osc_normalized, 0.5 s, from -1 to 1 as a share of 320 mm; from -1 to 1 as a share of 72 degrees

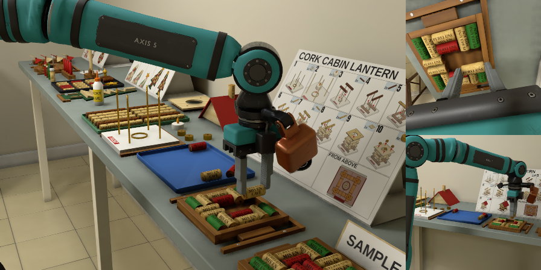R 559 -377 62, 0 0 -100, 100 -6 0, 43. Camera 49 -1037 431, 49 81 -31, 86 -52 0

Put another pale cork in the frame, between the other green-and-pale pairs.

[0.004, -0.001, -0.073, 0.000, 0.000, 0.000, 0.27]
